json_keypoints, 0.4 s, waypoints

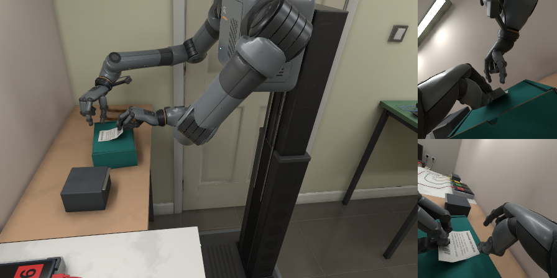R 558 -169 124, 2 42 -91, 61 71 34, 25, tips 17 17 124, 26 75 125, 6 44 75, -13 40 67. L 464 -156 104, 78 1 -63, -62 -15 -77, 0, tips 17 -39 123, 24 -51 125, 6 -53 124, -14 -43 56. Base. Camera 328 766 626, -18 -83 -53, -98 17 6
{"right": {"points": [555.4, -219.8, 232.7, 543.7, -185.4, 116.1, 571.3, -152.9, 131.8], "thumb": [16.6, 17.5, 123.6], "index": [26.1, 75.0, 125.1], "middle": [5.6, 43.8, 74.7], "ring": [-13.1, 40.0, 67.1]}, "left": {"points": [371.1, -157.5, 179.0, 458.3, -157.2, 95.9, 470.7, -154.3, 111.4], "thumb": [16.8, -39.2, 123.0], "index": [23.8, -50.6, 124.6], "middle": [5.6, -53.2, 124.0], "ring": [-13.6, -42.9, 56.2]}, "base": [0.0, 0.0, 0.000]}

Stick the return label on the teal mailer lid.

{"right": {"points": [552.1, -199.5, 205.8, 540.5, -165.0, 89.2, 568.2, -132.6, 104.9], "thumb": [16.8, 17.7, 123.6], "index": [26.0, 75.1, 125.1], "middle": [5.6, 43.8, 74.9], "ring": [-13.1, 40.0, 67.2]}, "left": {"points": [368.7, -157.6, 169.4, 455.8, -157.2, 86.2, 468.2, -154.3, 101.6], "thumb": [18.0, -49.2, 119.3], "index": [22.8, -42.0, 121.0], "middle": [5.6, -49.9, 122.5], "ring": [-13.5, -42.9, 56.1]}}
